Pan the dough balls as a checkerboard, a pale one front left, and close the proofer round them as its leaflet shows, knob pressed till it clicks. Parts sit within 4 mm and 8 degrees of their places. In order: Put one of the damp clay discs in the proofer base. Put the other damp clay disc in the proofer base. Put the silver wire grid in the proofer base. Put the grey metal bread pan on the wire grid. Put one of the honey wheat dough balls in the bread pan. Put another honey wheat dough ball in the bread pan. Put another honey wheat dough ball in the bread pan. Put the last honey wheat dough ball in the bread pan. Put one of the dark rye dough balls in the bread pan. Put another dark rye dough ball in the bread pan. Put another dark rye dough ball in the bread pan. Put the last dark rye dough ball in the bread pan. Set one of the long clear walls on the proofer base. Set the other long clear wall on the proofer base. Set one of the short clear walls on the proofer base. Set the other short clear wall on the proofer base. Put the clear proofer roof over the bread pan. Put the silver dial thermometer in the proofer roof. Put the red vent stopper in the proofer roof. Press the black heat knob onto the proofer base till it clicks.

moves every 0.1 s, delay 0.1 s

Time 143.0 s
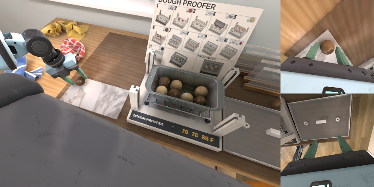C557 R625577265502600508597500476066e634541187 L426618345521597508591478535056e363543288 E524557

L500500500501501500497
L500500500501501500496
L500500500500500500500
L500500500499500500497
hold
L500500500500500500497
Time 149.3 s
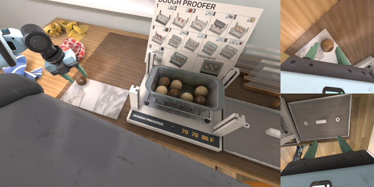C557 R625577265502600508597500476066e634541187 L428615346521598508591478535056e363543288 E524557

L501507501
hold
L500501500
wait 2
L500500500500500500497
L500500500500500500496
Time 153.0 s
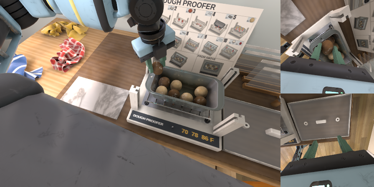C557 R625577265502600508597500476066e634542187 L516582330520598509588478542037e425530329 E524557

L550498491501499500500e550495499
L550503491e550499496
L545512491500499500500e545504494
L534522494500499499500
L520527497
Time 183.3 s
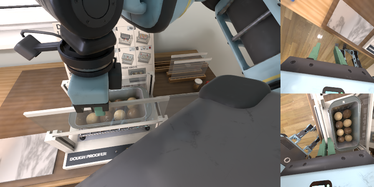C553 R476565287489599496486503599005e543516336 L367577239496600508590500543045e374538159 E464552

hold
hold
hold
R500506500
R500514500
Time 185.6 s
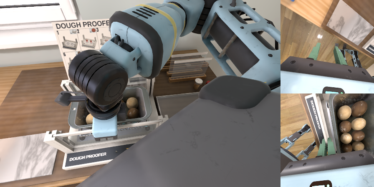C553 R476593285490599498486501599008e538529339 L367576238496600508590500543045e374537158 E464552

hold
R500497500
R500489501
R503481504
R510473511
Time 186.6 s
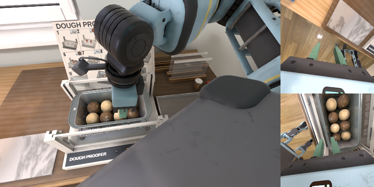C553 R486582296490599497486501599024e559526340 L367577238496600508590500543045e374537158 E464552

R536503538
R536502537500500499500
R536503537
R536503538
R536503538500500500500e540507480
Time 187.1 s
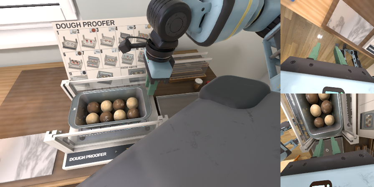C553 R508583318490599496486503599024e589534334 L367577238496600508590500543045e374537158 E464552

R536503537
R536502537500500499500
R536503537
R537503538
R536503538500500500500
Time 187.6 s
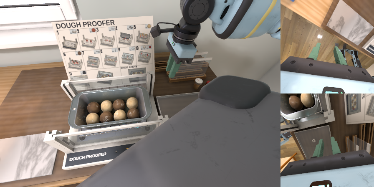C553 R529585339490599494485504599024e608538323 L367576238496600508590500543045e374537158 E464552

R536503537
R536503537500500499500
R536503538
R535503536500500500500
R533503533
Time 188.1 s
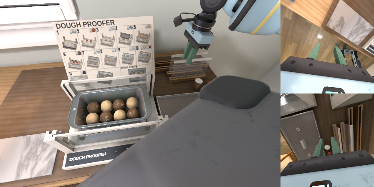C553 R549586360490599493485505599024e615541317 L367576238496600508590500543045e374537158 E464552

R526505527500500499500
R516508517
R507509509
R503505503
hold
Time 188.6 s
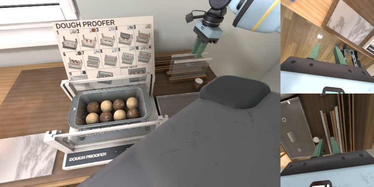C553 R561590372490599492485506599024e615541317 L367576238496600508590500543045e374537158 E464552

R500500500
hold
hold
R499503498500500500504
R499507496
R499513495501500500500
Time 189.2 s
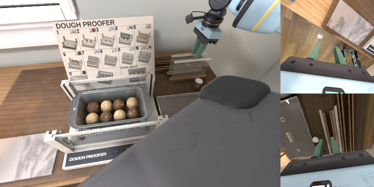C553 R561591372491599493485506599028e615542317 L367576238496600508590500543045e374537158 E464552

R499517495
R500518496
R500516498
R500512499
R500507500
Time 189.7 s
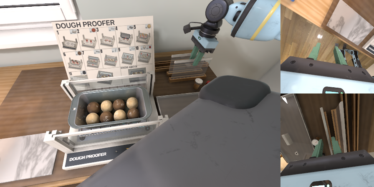C553 R561599369491599494485505599028e617543315 L367576238496600508590500543045e374537158 E464552

R500504500
hold
hold
hold
R500500500500500500472
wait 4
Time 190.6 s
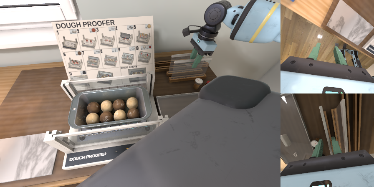C553 R561601369491599494485505599028e617543315 L367576238496600508590500543045e374537158 E464552

hold
hold
hold
R500495499
R500486499500500500500
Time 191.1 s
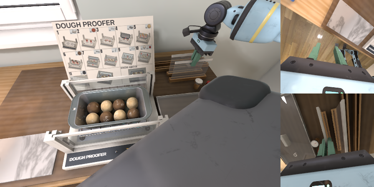C553 R561601369491599494485505599006e617543315 L367576238496600508590500543045e374537158 E464552

R500472499
R500459499
R497451498500501500500
R492450496500503500500
R485452493500505500500e491488508 Le499500500
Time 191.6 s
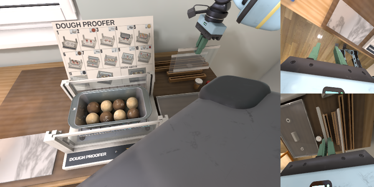C553 R560581369491599494486505599006e616541316 L367576238496600508590500543045e374537158 E464552

R476457488500508500500e489488511
R468464483500511500500e486488512 Le499501500
R462473480500513500500e483490513
R458477479500515500500e482488513
R456485477499516500500e480488514
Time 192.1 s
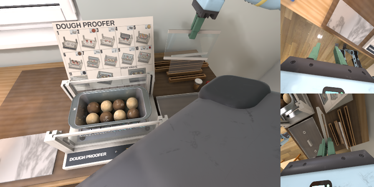C553 R546563362490599497503504600006e610536322 L367577239496600508590500543045e374539159 E464552

R455489476500516501500e478488514 Le500497499
R455493476500516500500e475489515
R454495476500516500500e471486515
R454496476499516500500e470486514
R454495476500516501500e466485513
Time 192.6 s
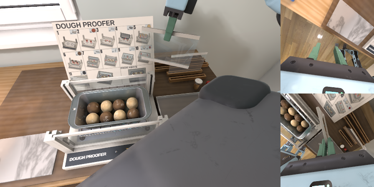C553 R518557348491600501536503593006e596528330 L367577238496600508590500543045e374538158 E464552

R454495476500516500500e462483512
R454494476500516500500
R454494476500517501500
R455496477500517501500
R455495476500516500500
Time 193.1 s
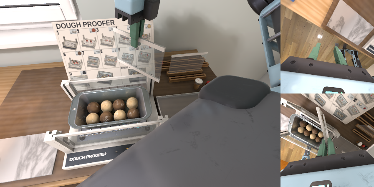C553 R493554334491600504564502577006e575519336 L367576238496600508590500543045e374538158 E464552

R454495476500516500500e453481498
R454495476500516500500
R455495476500516500500
R455495476500516500500
R455495477501516500500
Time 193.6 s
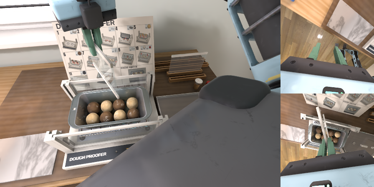C553 R467552321494600507584501554006e547510335 L367577238496600508590500543045e374538158 E464552

R455495476501516500500e453486480
R454496476500516501500e453488477
R455498476500516501500e454493475
R459506478500515500500e458499476
R467517483501512500500
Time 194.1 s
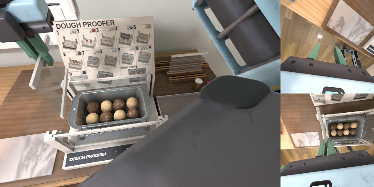C553 R442550308498600509597500525006e520504323 L367577238496600508590500543045e374538158 E464552

R478521489501508501500
R490520495
R498513499
R500506500
hold
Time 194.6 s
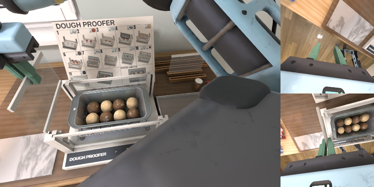C553 R434559304498599511599501515006e509508318 L367576238496600508590500543045e374538158 E464552

hold
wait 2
R501501501501501499500
R502503502502501499500
R502503501503500500500
R502503501503500500500
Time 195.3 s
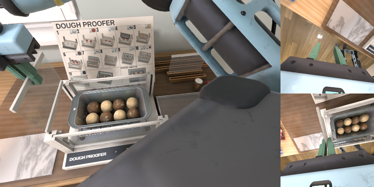C553 R434560304499599512599499515006e509509318 L367577238496600508590500543045e374538158 E464552

R502503501
R500504500
R498503500
R497503499
R496503499
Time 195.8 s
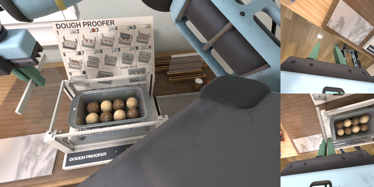C553 R435562304499599514599499515006e509509319 L367576238496600508590500543045e374538158 E464552

R496504500
R497505500500501501500
R500503499498500500500
R502501500
R504501500
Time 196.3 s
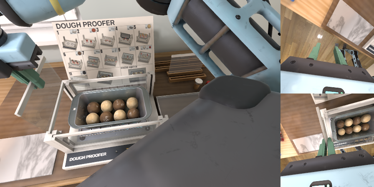C553 R433564304499599514599499514006e508510318 L367577238496600508590500543045e374538158 E464552

R504501500498500500500
R504502501
R502502501498500498500
R499503501
R499502501499500498500
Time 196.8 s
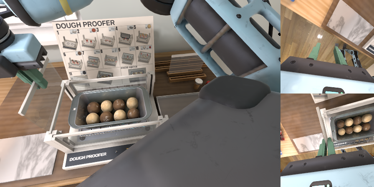C553 R434565305498599511599501514006e510511320 L367577238496600508590500543045e374538158 E464552

R500501500
hold
hold
R500506500
R500514500e500503501
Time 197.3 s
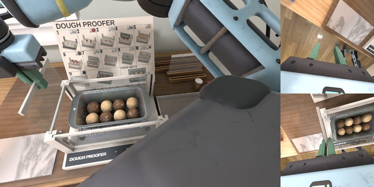C553 R434565305499599510599499514006e509512320 L367577238496600508590500543045e374538158 E464552

R500524500
R500531500
R500536500
R500537500
R500533500e498514503
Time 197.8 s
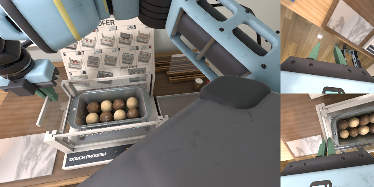C553 R434581305499599510599499514006e508518322 L367576238496600508590500543045e374538158 E464552

R500529500e498512502
R500521500e498509501
R500514500
R500505500
hold
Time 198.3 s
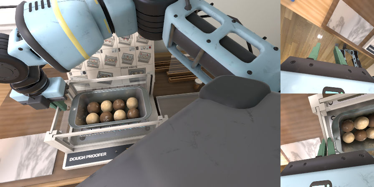C553 R434594305500599510599499515006e506525323 L367577239496600508590500543045e374538158 E464552

hold
hold
R500501500499500500519
hold
hold
hold
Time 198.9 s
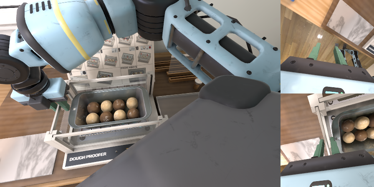C553 R434594305499600510599499515025e506525323 L367577239496600508590500543045e374538158 E464552

R500494500
R500484500
R506475504500498500500
R516469510500495500500
R528474517500490500500
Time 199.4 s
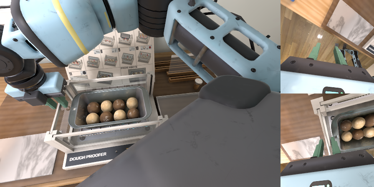C553 R435588306499600510599499516025e508522324 L367577239496600508590500543045e374538158 E464552

R539487525499486499500e541492521
R545497529499484499500e547497522
R545500529499484499500e551502521
R546501529499483499500e551506518
R545499529499483499500e551506514
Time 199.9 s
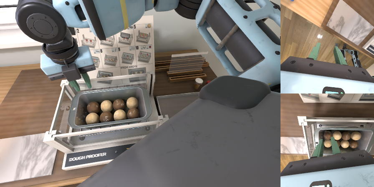C553 R456581318498600508592499540025e531519334 L367576238496600508590500543045e374538158 E464552

R546502528498484498500e549508510
R546500530499484499500e551506506
R546500530499484499500
R545500529499483499500
R545500529499483499500
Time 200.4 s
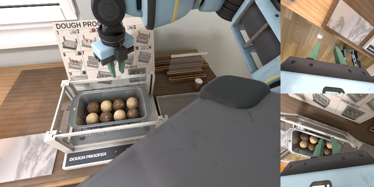C553 R481581335496600504574500567025e560523339 L367577238496600508590500543045e374538158 E464552

R546500529499483499500
R545500528499484499500e542508491
R545500529499484499500e537507490
R546500530500483499500e535507488
R546500529500483499500
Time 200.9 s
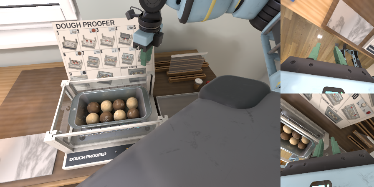C553 R504581349496600500552502586025e584529336 L367577238496600508590500543045e374538158 E464552

R546500529499483499500
R546500530499483499500
R546501529499484498500
R547500529500483498500
R546500529500483499500e515503492
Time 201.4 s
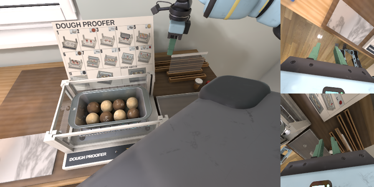C553 R530581365498600497522503597025e599534329 L367576238496600508590500543045e374538158 E464552

R546501529499483499500e511502493
R542506526499485499500e508503496
R537516523500487499500e506505496
R526520516500490499500
R513520508500495499500
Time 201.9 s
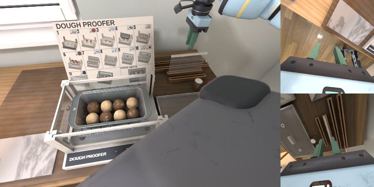C553 R554583380500600494492506600025e605536325 L367577238496600508590500543045e374538158 E464552

R504514502501498500500
R501506500
hold
R499500500
hold
